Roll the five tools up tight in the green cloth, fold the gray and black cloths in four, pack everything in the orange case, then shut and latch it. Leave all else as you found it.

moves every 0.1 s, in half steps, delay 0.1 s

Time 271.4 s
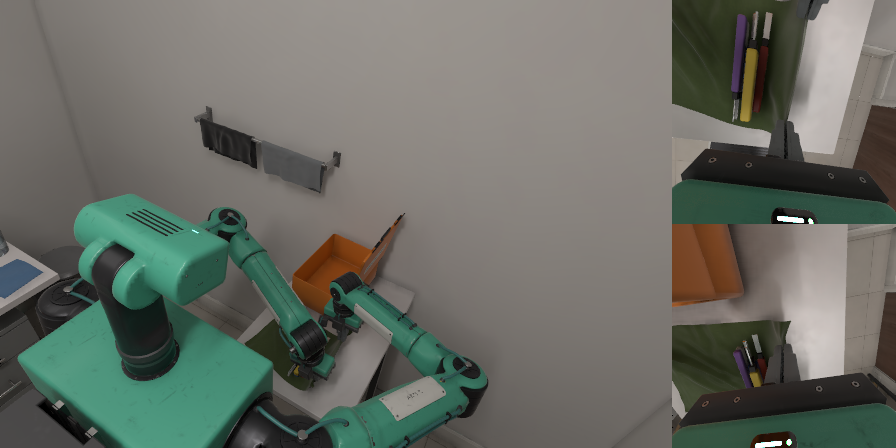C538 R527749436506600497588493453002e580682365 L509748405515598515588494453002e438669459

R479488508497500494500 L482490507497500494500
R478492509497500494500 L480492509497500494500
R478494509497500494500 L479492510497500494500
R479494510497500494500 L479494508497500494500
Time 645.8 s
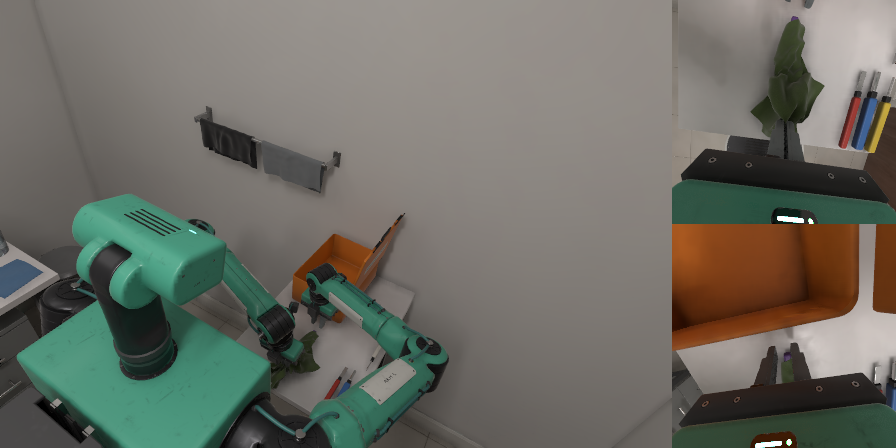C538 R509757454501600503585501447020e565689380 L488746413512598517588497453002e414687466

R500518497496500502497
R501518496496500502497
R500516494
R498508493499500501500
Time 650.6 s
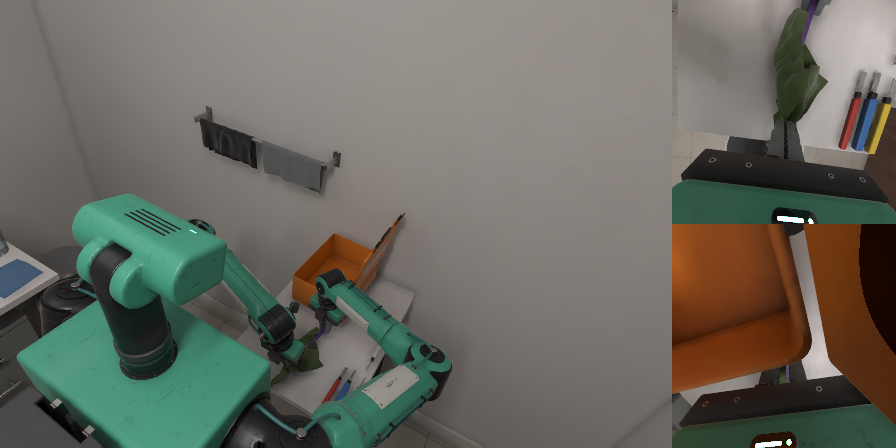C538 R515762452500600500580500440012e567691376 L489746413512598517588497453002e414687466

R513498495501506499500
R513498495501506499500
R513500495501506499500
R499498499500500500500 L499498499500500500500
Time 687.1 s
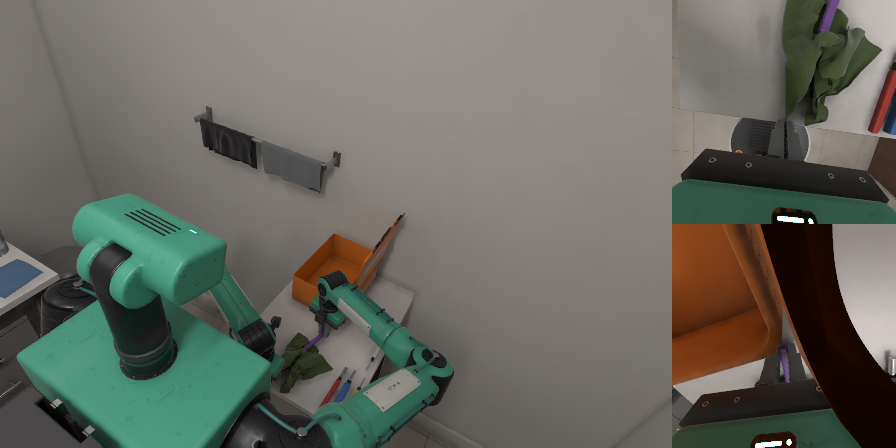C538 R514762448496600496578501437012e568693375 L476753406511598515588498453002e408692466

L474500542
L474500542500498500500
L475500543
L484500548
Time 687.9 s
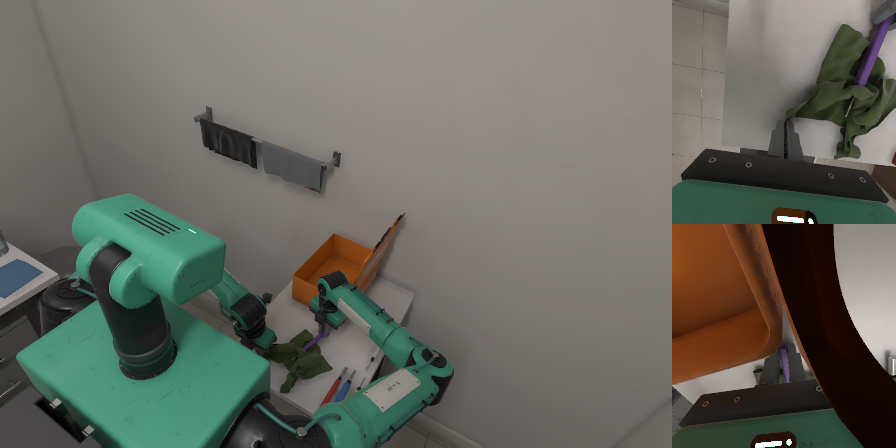C538 R514762448496600496578501437012e568693375 L468754427511598515588497453002e386685470

L495502551
L498500531
L499500510
hold
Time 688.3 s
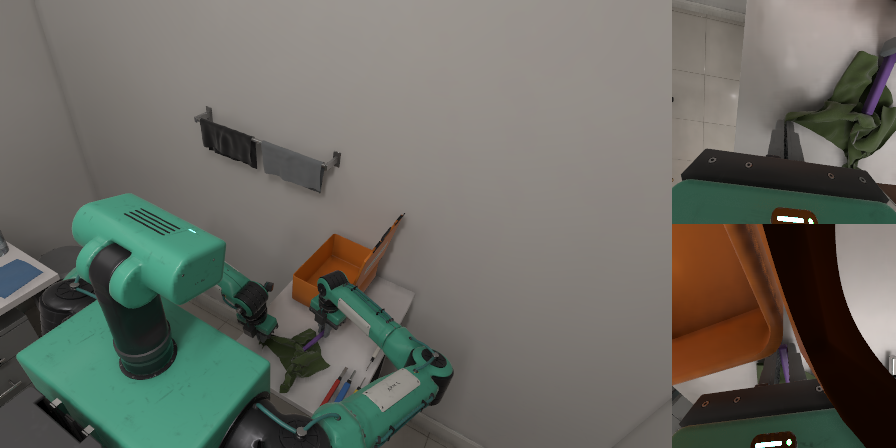C538 R514762448496600496578501437012e568693375 L467755438511598515588497453002e380682470

hold
hold
hold
hold
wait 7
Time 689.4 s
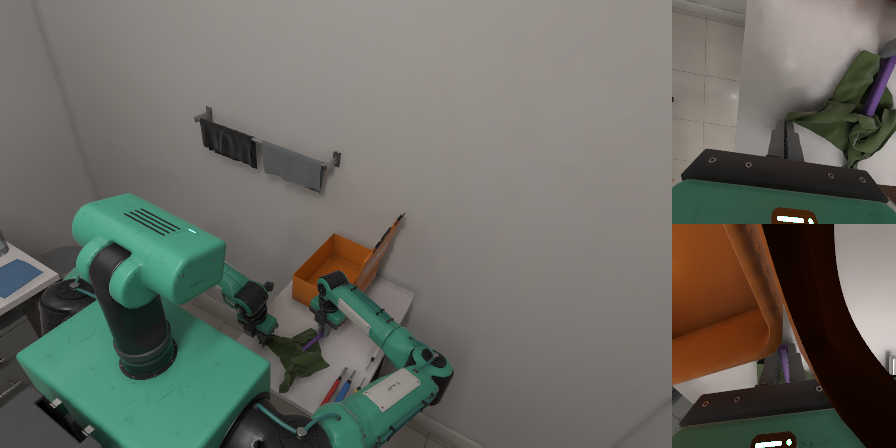C538 R514762448496600496578501437012e568693375 L467755438511598515588497453002e380682470

hold
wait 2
L497498500
L493498502
L492498503
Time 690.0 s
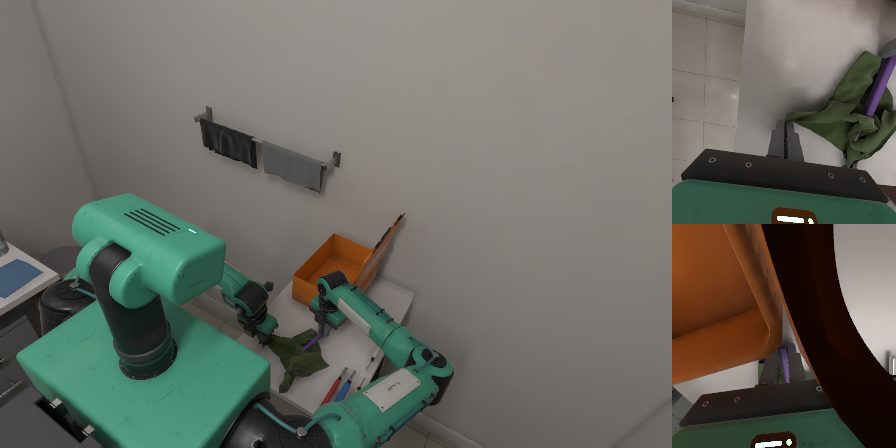C538 R514762448496600496578501437012e568693375 L467755438511598515588497453002e380682470

L492498503
L492498503
L492498503
L490498502
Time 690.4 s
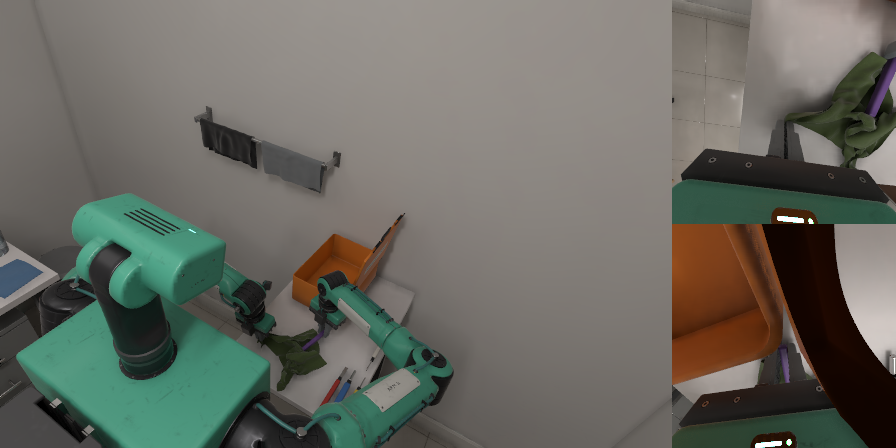C538 R514762448496600496577501437012e568693375 L465755439511598515588497453002e378682470

L489498503
L490498504503500500500
L490498504
L489496503
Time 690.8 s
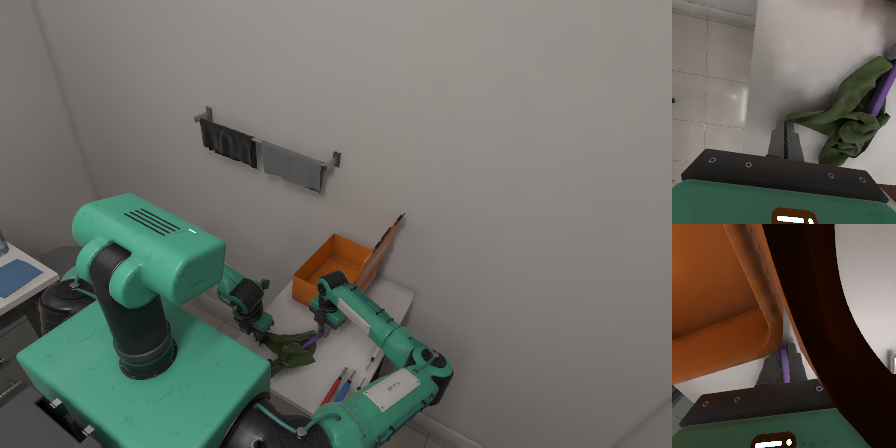C538 R514762449495600496577501436013e568693375 L464755440512598515588497453002e376682470

L489496503
R500498497500500500500 L500498497500500500500
hold
L500500497501498501500
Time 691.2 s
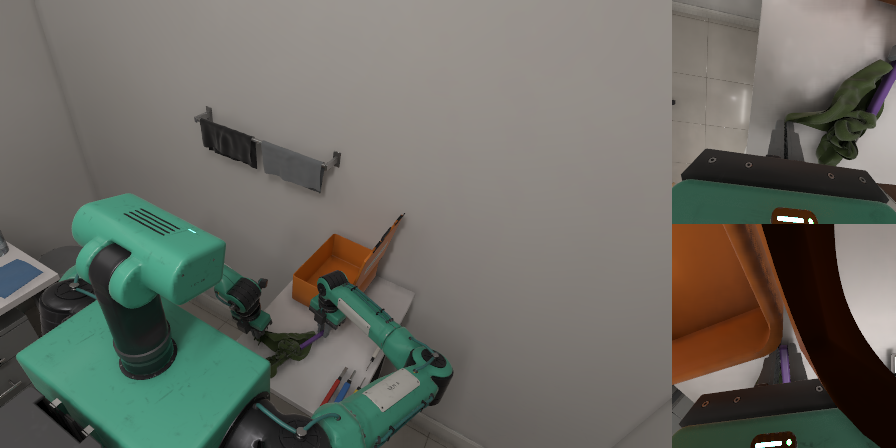C538 R514762449495600496577501436013e568693375 L463755440512598515588496452002e375681470

L497498500
hold
hold
hold
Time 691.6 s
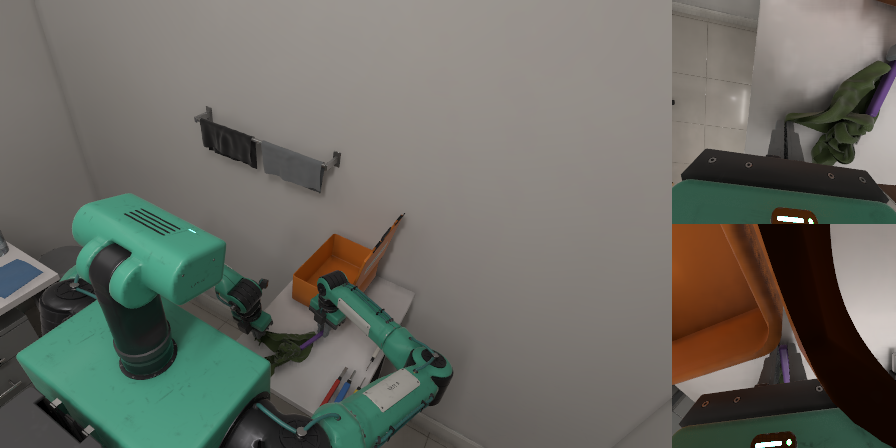C538 R514762449495600496576501435013e568693375 L463755440512598516588497453002e375681470

hold
hold
hold
hold
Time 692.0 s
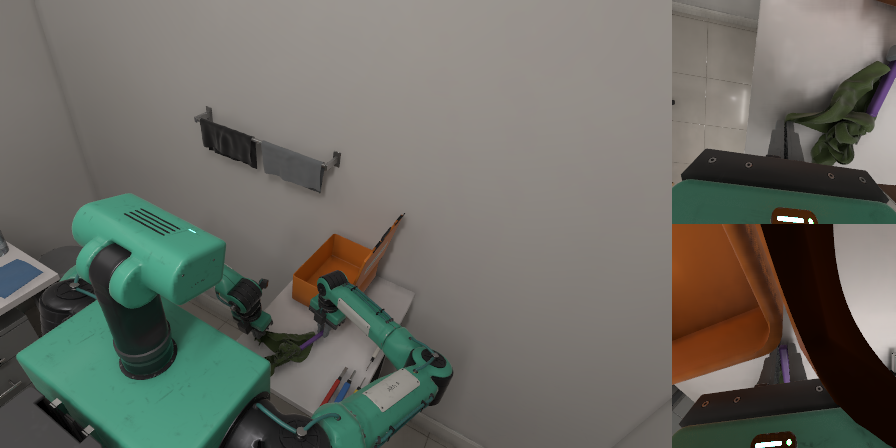C538 R514762449495600496576501435013e568693375 L463755440512598516588497453002e375681470

hold
hold
hold
hold
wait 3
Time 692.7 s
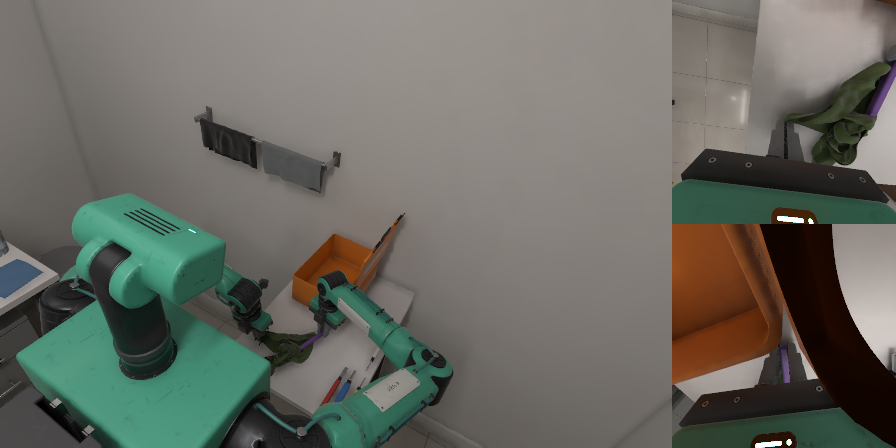C538 R514762449495600496576501435013e568693375 L463755440512598516588497453002e375681470

hold
hold
hold
hold
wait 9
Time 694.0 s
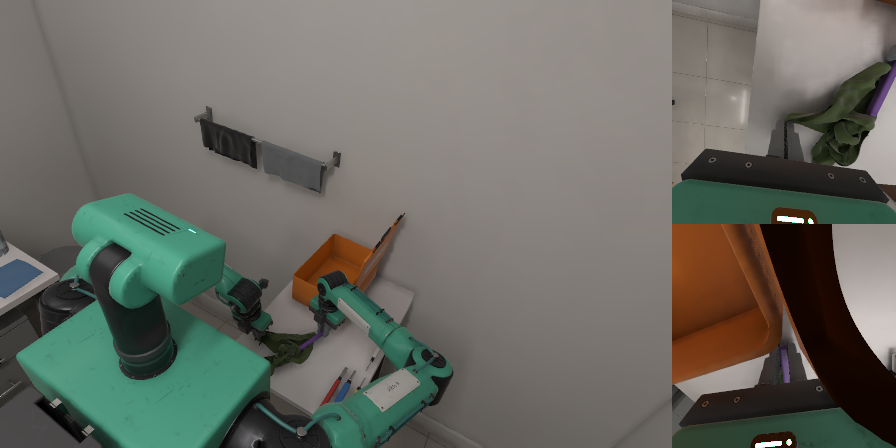C538 R514762449495600496576501435013e568693375 L463755440512598516588497453002e375681470

hold
hold
hold
hold
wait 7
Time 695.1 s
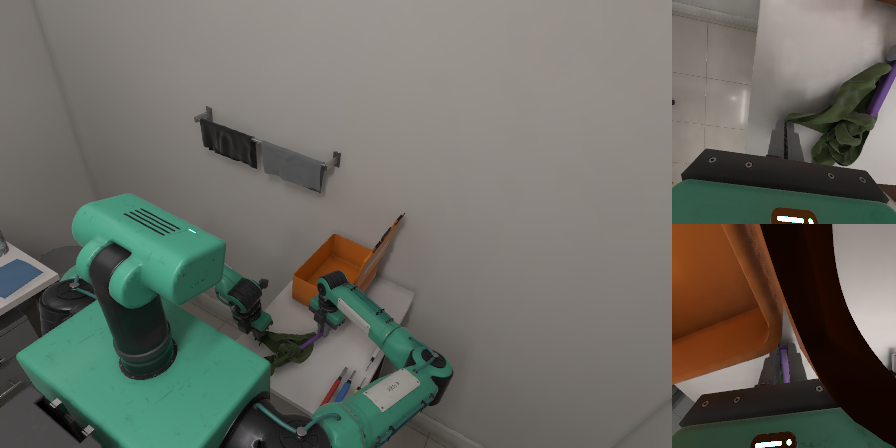C538 R514762449495600496576501436013e568693375 L463755440512598516588497453002e375681470

hold
hold
hold
hold
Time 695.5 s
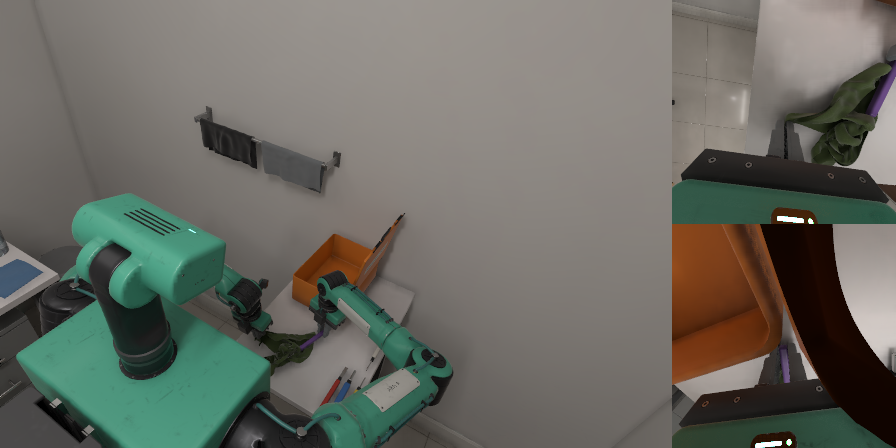C538 R514762449495600496576501436013e568693375 L463755440512598516588497453002e375681470

hold
hold
hold
hold
